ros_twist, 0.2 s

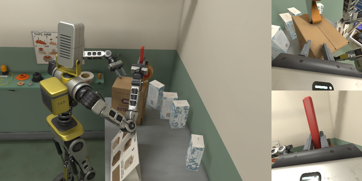R 551 -96 538, 72 60 35, 63 -78 3, 22. L 505 55 342, 2 -88 -48, -100 -2 -1, 40. Base. Camera -600 -1294 1400, 56 61 -56, 76 -65 7

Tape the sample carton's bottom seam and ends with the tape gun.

right_twist: {linear: {x: -0.090, y: 0.117, z: 0.002}, angular: {x: -0.18, y: -0.11, z: -0.01}}
right_gripper: {position: 0.000}
left_twist: {linear: {x: 0.000, y: 0.000, z: 0.000}, angular: {x: 0.00, y: 0.00, z: 0.00}}
left_gripper: {position: 0.040}
cmd_vel: {linear: {x: 0.000, y: 0.000}, angular: {z: 0.00}}
